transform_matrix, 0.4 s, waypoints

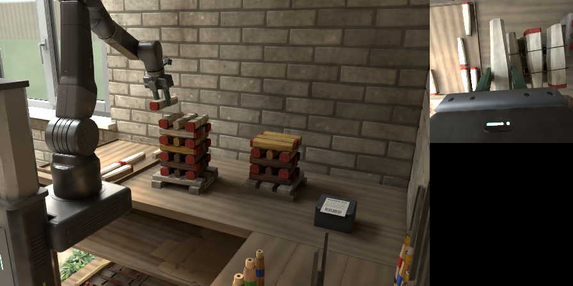R 541 10 342, 34 2 -94, 5 -100 -1, 39. Base. Camera -689 -893 625, 84 45 -29, 48 -88 1
matrix: 0.939 0.052 0.341 0.541 0.046 -0.999 0.025 0.010 0.341 -0.007 -0.940 0.342; gripper: 0.039
base: 0.000 0.000 0.000

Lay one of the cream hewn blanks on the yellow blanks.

matrix: 0.939 0.044 0.342 0.581 0.043 -0.999 0.010 -0.136 0.342 0.006 -0.940 0.345; gripper: 0.026
